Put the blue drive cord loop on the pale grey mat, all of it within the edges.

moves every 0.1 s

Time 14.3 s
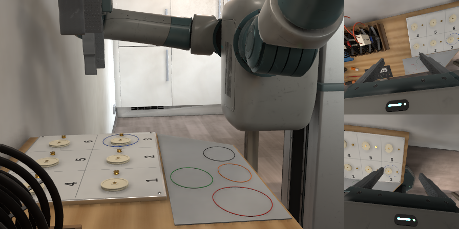C513 R453527483500600500496500600128e437496557 L472503374500600500496500600128e551448346

R501499501 L501499501
B496504500
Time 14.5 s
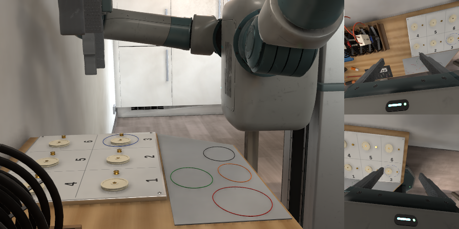C513 R453527482500600500496500600128e437496557 L472503374500600500496500600128e551448346

B488513500
B477524500
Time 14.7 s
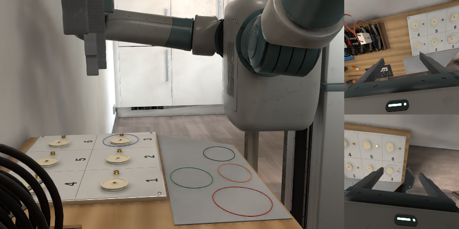C513 R456527480501600500496500600128e439496554 L474503371501600500496500600128e554448344

B468533500
B463538500
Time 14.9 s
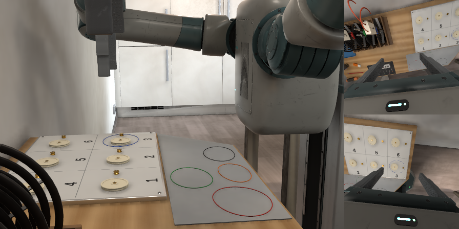C513 R464527472500600500496500600128e445496548 L483503364500600500496500600128e561448337

B465536500
B472529500
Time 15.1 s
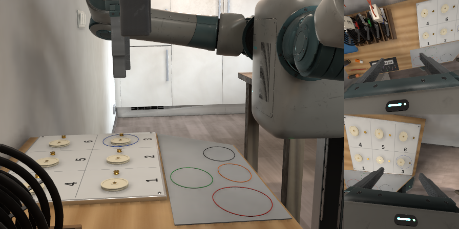C513 R473526464500600501496499600128e454496540 L492503355500600501496499600128e569448330

B483518500
hold
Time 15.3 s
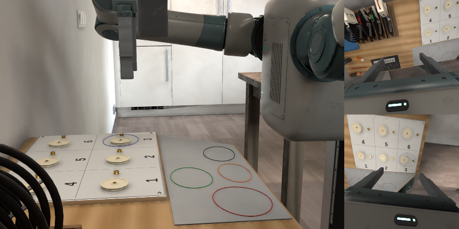C513 R475526461500600501496499600128e458497536 L494503353500600500496500600128e572448326

hold
hold
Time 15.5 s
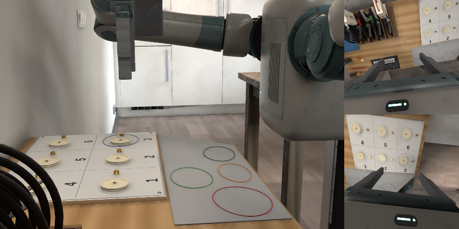C513 R474527463500600500496500600128e458497537 L493503354500600500496500600128e572447326

hold
hold
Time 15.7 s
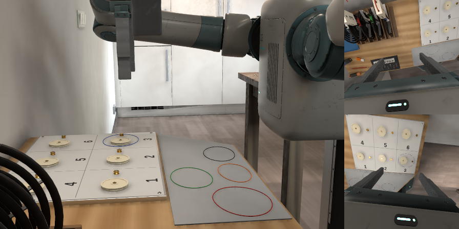C513 R474527462500600500496500600128e458497536 L493503354500600500496500600128e572448326

hold
hold
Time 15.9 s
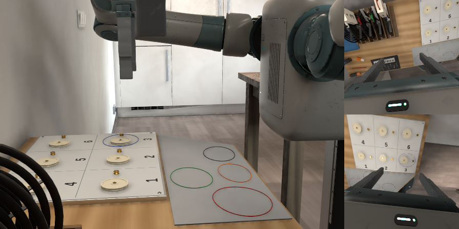C513 R475527462500600501496499600128e458496536 L494503353500600500496500600128e573448325

hold
R502507508500513500460e503486516
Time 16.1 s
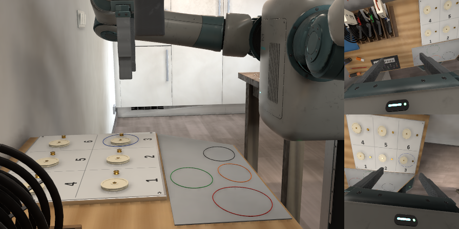C513 R474527462500600500496500600128e458496536 L493503354500600500496500600128e573448325

R504515513500526500460e507472532
R505524518500536500460e512459543
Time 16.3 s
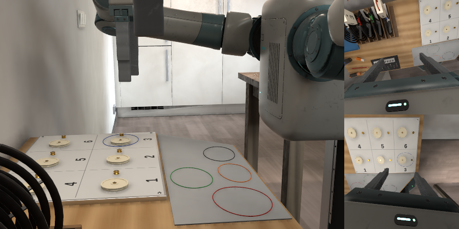C513 R475530464500600501512499599088e459493540 L493503353500600500496500600128e573448325

R504528520499540500460e515457543
R504533521499541500460e513471537
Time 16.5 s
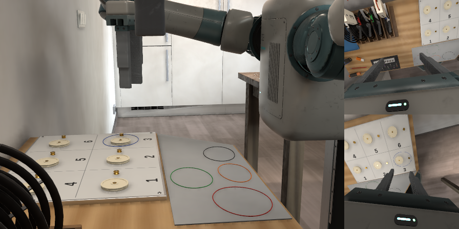C513 R475534467500600501533499594046e461486547 L493503354500600500496500600128e573448325

R503536520499542500460
R504540518499542500500
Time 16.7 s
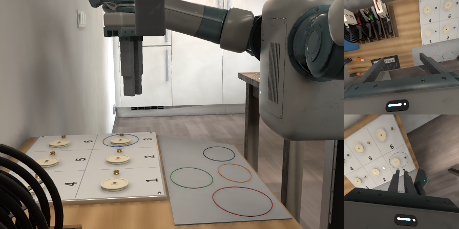C513 R476540470500600501554500584015e463482552 L493503353500600500496500600128e573448325

R503543517499542500500
R504547515499540500500
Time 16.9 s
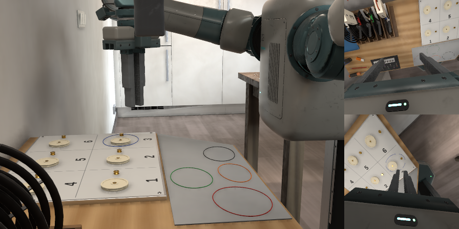C513 R476547473500600500572500569015e463484555 L493503353500600500496500600128e573448325

R503548513500537500500
R503536509500526500500
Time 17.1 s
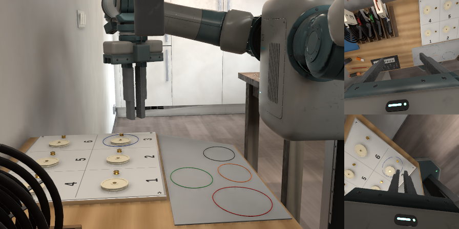C513 R477555475500600500584500554015e462488558 L493503354500600500496500600128e573448325

R502521505500515500500
hold
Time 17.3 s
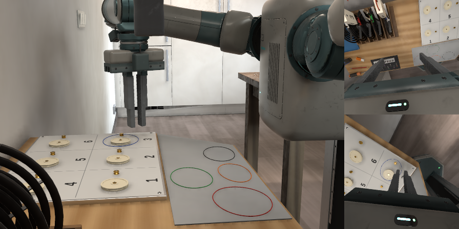C513 R477559475500600500588500547015e462491559 L493503353500600500496500600128e573448325

hold
hold
hold
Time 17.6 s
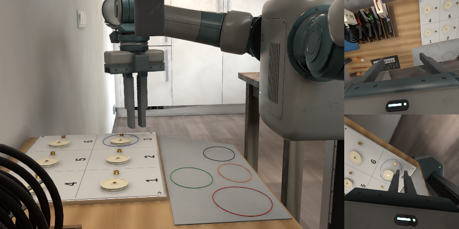C513 R477559475500600500589500546015e462491559 L493503353500600500496500600128e573448325

R500505502
R499511503
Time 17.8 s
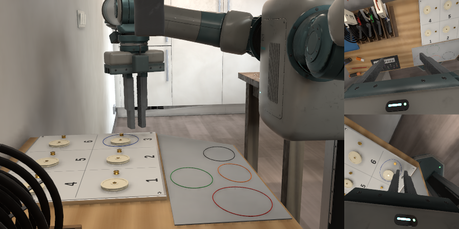C513 R477560476500600500589500546015e462491559 L493503353500600500496500600128e573448325

R499515503
R499516502499500500500
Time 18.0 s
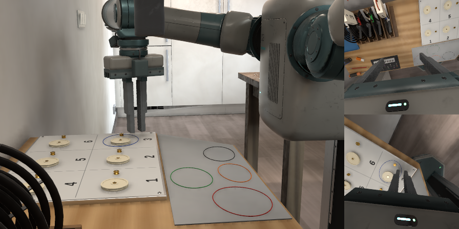C513 R476562476500600500589500546015e462493559 L493503353500600500496500600128e573448325

R500514501e499509503
R501512501e499508502
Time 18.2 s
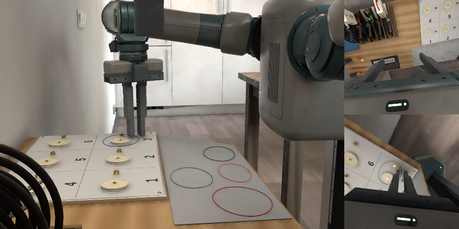C513 R476565476500600500589500546015e462495560 L493503353500600500496500600128e573448325

Re500502499
R501504501
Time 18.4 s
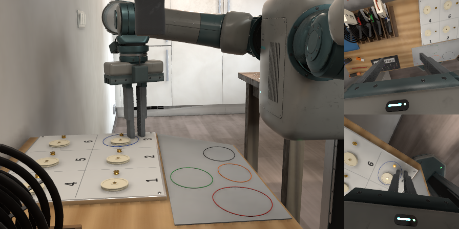C513 R476565476500600500589500546015e462495560 L494503353500600500496500600128e573448325

hold
hold
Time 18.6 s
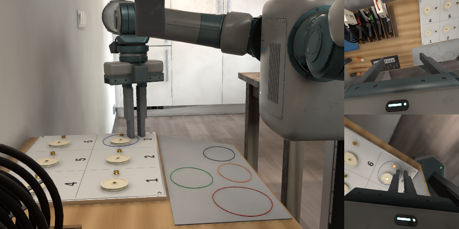C513 R476565476500600500589500546015e462495560 L493503353500600500496500600128e573448325

hold
R501502501 L501499501
R501500501500500500491
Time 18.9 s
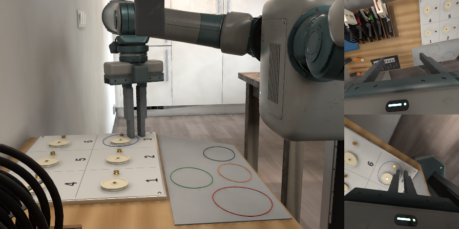C513 R476565476500600500589500546015e462495560 L493503353500600500496500600128e573448325

hold
hold
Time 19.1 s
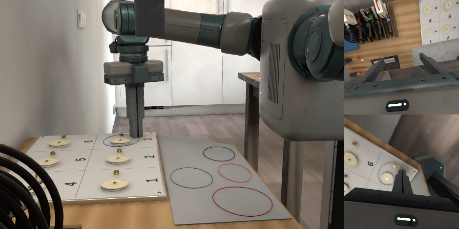C513 R476565476500600500589500546002e462494560 L493503353500600500496500600128e573448325

hold
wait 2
R499491500503500494500
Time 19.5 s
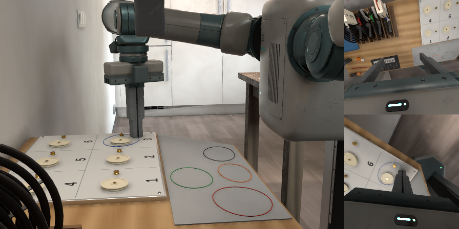C513 R476565476500600500589500546002e462494560 L493503353500600500496500600128e573448325

R499483500506500487500
R498476499509500481500
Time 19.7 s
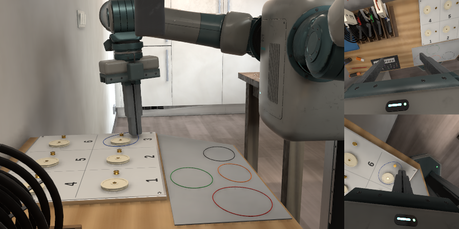C513 R476562476507600504589492546002e461494558 L493503353500600500496500600128e573448325

R498474499510499479500
R497475498511497478500
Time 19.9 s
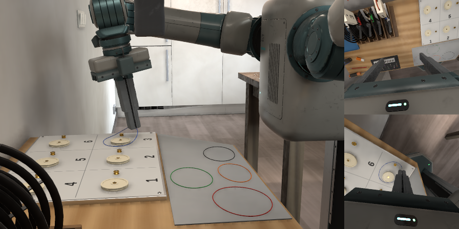C513 R475558476519598510587478545002e461493555 L493503353500600500496500600128e573448325

R496476498511494479500
R495478497512492479500e495493461
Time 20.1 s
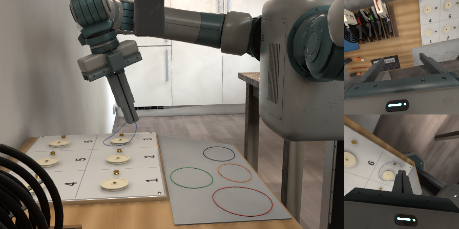C513 R474555475530594517582465546002e460493550 L493503353500600500496500600128e573448325

R495478497512490480500e497485457
R493478497512488482500e499480452
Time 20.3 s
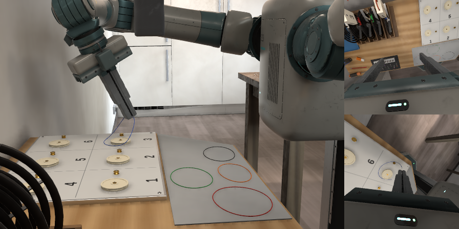C513 R473551475540588525574453548002e459491544 L493503353500600500496500600128e573448325

R492478496511485484500e502477450
R491479496511483486500e504478447
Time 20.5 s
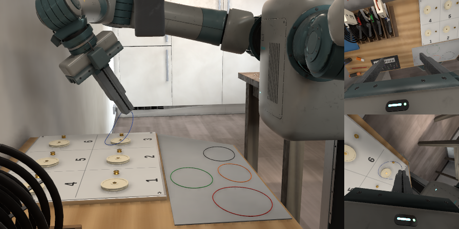C513 R472548474545583534566444550002e459488536 L493503353500600500496500600128e573448325

R490478495510481488500e507476445
R489476495509479491500e513466444
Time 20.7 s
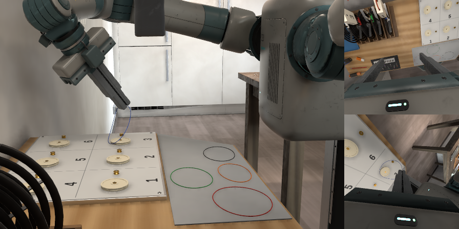C513 R470545473547577543556437553002e460484528 L493503353500600500496500600128e573448325

R489475494508478493500e520455442
R495475489506480496500e524453444
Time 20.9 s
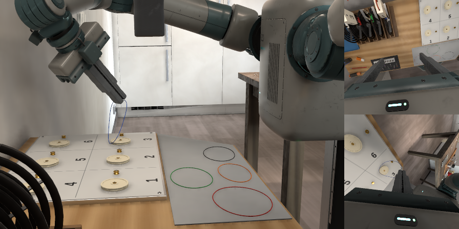C513 R468541472544573552547432557002e463478519 L493503353500600500496500600128e573448325

R505478482505484497500e527458446
R520484475e525468452
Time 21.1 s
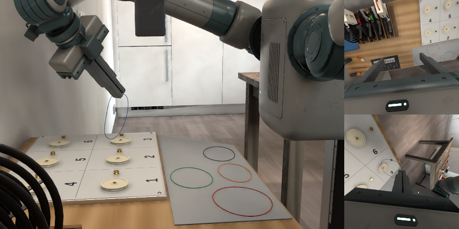C513 R469537469540571557541430559002e467470511 L494503353500600500496500600128e573448325

R533490469501494500500e521478458
R542495464e518487463
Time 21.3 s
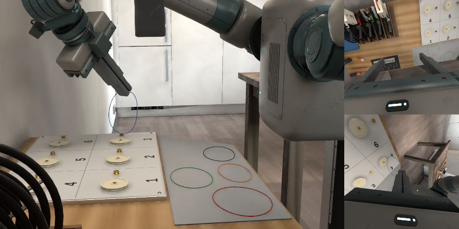C513 R474536463539571559539429559002e471466504 L493503353500600500496500600128e573448325

R547498462e515493465
R546500463500500500500e514498465
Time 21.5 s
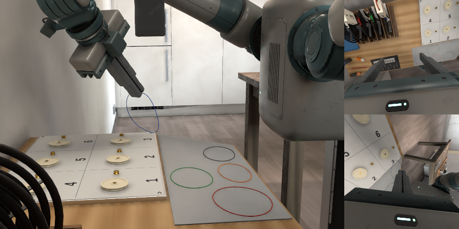C513 R482536457538571559538430560002e474464498 L493503353500600500496500600128e573448326

R543501465e513501467
R539502468e512503470
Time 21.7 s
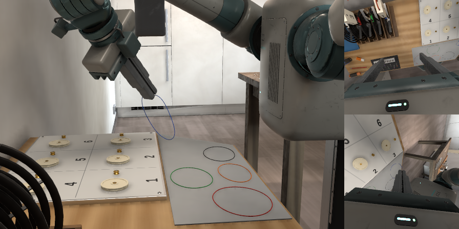C513 R488536452538571560538429559002e476463493 L493503353500600500496500600128e573448325

R534504473e511504473
R526509481
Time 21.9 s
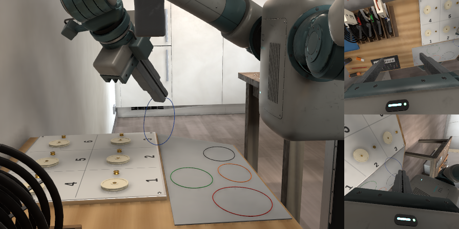C513 R493537447538571560538429559002e478464489 L493503353500600500496500600128e573448325

R517514489
R510519496
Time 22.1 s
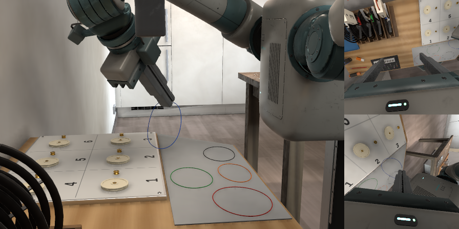C513 R496539445538571559539429559002e479464486 L494503353500600500496500600128e573448326

R504521500
R502516501
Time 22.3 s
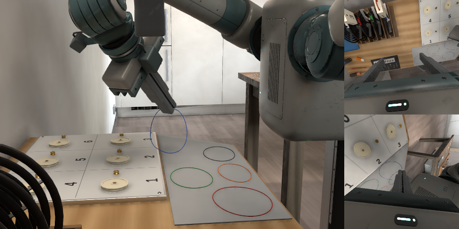C513 R496543445538571559538429559002e478466486 L493503353500600500496500600128e573448326

hold
hold
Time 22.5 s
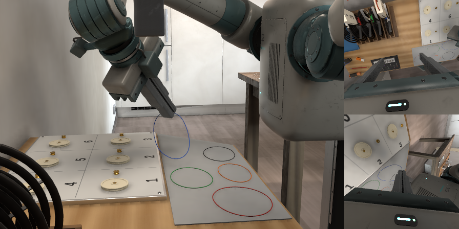C513 R497544445539571559538429559002e478468485 L493503353500600500496500600128e573448326

hold
hold
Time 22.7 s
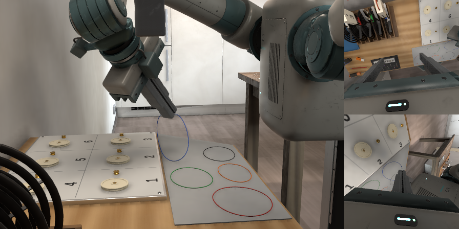C513 R497544445538571559538429559002e478468485 L493503353500600500496500600128e573448326

hold
hold
